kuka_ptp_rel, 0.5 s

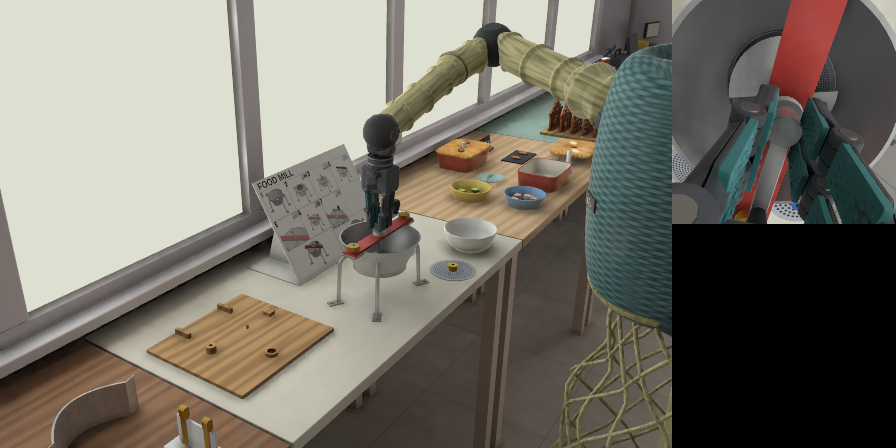R joints 111 64 56 121 -90 -72 -4, 613 -329 208, 1 0 -100, 85 -53 1, 20. Torso joints 813. Base. Camera 590 1313 916, 7 -91 -40, -100 -7 -2

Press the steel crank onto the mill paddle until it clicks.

PTP_REL {A1 0.21, A2 0.01, A3 -0.03, A4 0.06, A5 0.12, A6 -0.11, A7 0.00}
GRIP(9.2)
